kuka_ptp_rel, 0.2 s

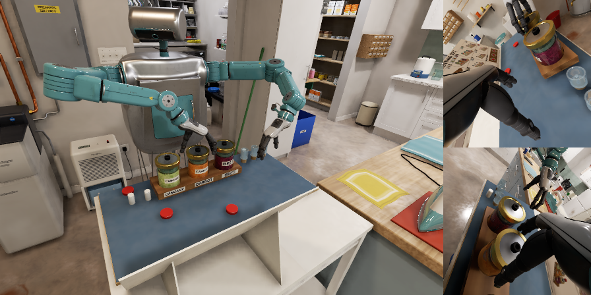R joints 109 31 -109 119 76 -41 32, 401 -10 1045, 0 0 -100, 44 90 0, 96, tips 15 -12 123, 21 106 124, 4 106 125. L joints 107 56 -114 88 130 -53 -59, 502 261 1024, 0 -1 -100, -27 96 -1, 96, tips 15 13 123, 21 -106 124, 4 -107 125. Torso joints 356. Base. Camera 1086 -331 1480, -74 46 -49, 51 86 4

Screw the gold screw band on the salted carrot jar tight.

R: PTP_REL {A1 -3.18, A2 0.21, A3 2.89, A4 -6.36, A5 19.13, A6 -0.36, A7 -31.52}
